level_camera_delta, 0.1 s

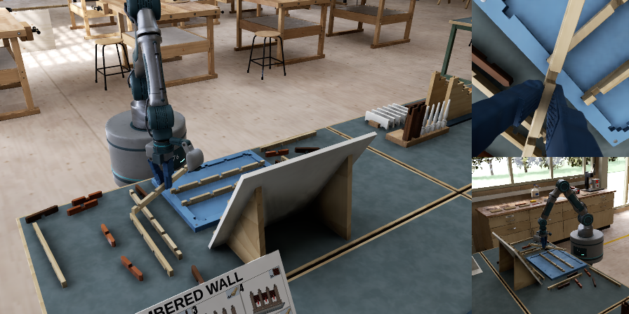R -237 759 1219, 1 100 -2, 90 -1 -44, 11. Base. Camera 825, 0 47 88, 100 0 0

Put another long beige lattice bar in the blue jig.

R531500555501517499489 B500500500
